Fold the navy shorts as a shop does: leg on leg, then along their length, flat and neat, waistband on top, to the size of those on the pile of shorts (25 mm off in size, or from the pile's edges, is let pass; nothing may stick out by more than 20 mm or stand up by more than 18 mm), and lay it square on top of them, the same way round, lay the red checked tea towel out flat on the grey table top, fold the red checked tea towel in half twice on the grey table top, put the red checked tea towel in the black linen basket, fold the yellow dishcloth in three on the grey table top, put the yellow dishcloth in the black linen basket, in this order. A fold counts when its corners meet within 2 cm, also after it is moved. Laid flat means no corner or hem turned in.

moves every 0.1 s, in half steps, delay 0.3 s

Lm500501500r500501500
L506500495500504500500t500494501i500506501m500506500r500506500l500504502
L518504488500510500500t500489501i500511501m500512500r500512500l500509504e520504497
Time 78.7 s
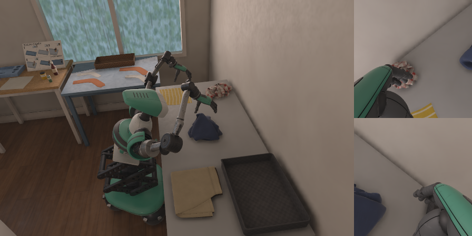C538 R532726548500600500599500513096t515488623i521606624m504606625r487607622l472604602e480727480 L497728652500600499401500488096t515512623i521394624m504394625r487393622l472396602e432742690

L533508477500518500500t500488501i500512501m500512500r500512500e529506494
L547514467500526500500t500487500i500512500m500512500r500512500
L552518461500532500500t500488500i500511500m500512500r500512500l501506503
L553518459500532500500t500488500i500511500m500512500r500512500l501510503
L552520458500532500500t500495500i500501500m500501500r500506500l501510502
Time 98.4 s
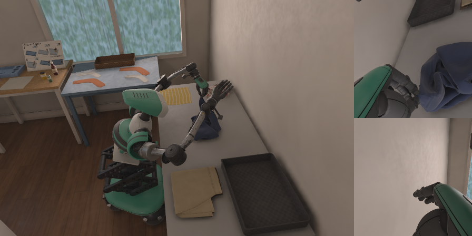C538 R572697568577439516510537592096t515488623i521606624m504606625r487607622l472604602e484742472 L530745620500600500427500568000t516454621i522442626m505450622r488450622l472448609e459746678

R537570468538532585500e517490539
R528580464544532590500e515492538
R511586471544530590500
R491582479541526588500
R476574485540524585500
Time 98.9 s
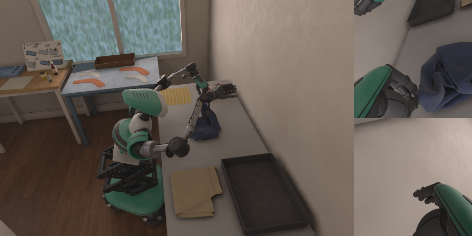C538 R580712563598496482519525595096t515488623i521606624m504606625r487607622l472604602e489738483 L530745620500600500427500568000t516454621i522442626m505450622r488450622l472448609e459746678

R468564487541524580500e508498523
R466556486540526575500e506498516
R469544485539526569500
R473534483538526564500
R477524484534524556500
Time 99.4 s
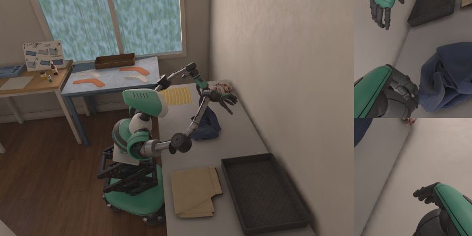C538 R573737557558578475532506595096t515488623i521606624m504606625r487607622l472604602e492737492 L530745620500600500427500568000t516454621i522442626m505450622r488450622l472448609e459746678

R479516485530522548500
R482510487524518539500
R488506489518514530500
R493504493512510518500e500496497
R495500497506506509500e498498496
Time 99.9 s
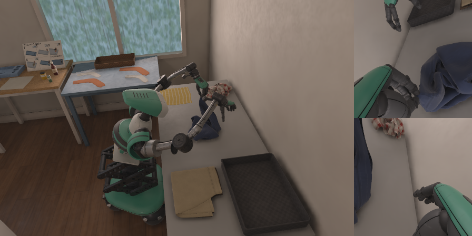C538 R565744554510599495550500587096t515488623i521606624m504606625r487607622l472604602e494741493 L530745620500600500427500568000t516454621i522442626m505450622r488450622l472448609e459746678

hold
hold
hold
hold
hold
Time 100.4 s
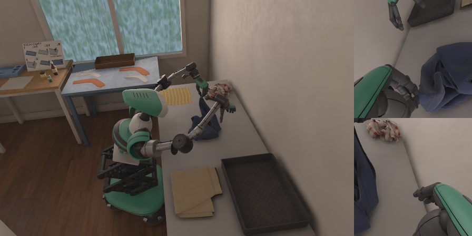C538 R564745553500600500554500584096t515488623i521606624m504606625r487607622l472604602e494741492 L530745620500600500427500568000t516454621i522442626m505450622r488450622l472448609e459746678

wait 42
R500500500 L498496499
R500502500 L497492500
Re497492498 L497488500e505498496
Re493486495 L497482500e508496496
Re493486493 L497478498e506490495
R498500499e495484494 L496474499e502484494
R500504500e493482495 L496474499e502482494
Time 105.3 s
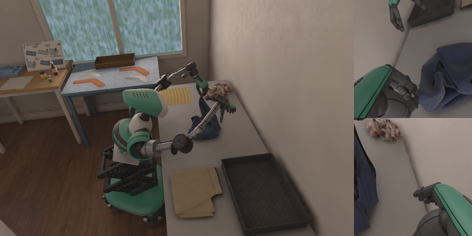C538 R564746554500600500554500584096t515488623i521606624m504606625r487607622l472604602e494740492 L530744620500600500427500568000t516453621i522442626m505450622r488450622l472448609e460746677

Re495488497 L500472500e507486490
Re498492499 L503474500501500498500e507488490
Re500494500 L500482500e503492495
R497496500500500500500e498496499 L496490499e500496497
Re494488498 L497482500e495486497
